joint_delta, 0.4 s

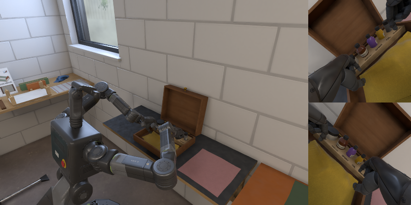R joints 116 70 -101 117 65 -53 44, 549 -280 71, 17 4 -98, 96 21 18, 24, tips 15 20 125, 15 74 126, 6 44 74, -9 41 66, -21 39 59. L joints 123 8 -112 103 53 -66 99, 549 -73 49, 23 -4 -97, -95 19 -23, 13, tips 15 -26 124, 15 -67 125, 6 -43 74, -10 -41 65, -21 -39 59. Torso joints 162. Base. Camera -223 -926 861, 60 65 -46, 72 -69 -3

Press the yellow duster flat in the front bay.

R585435517409682362406506t500496500i500504499m500499499r500500500l500500500 L554503567409734486313517t500511500i500488500m500500500r500500500l500500500 B500500500
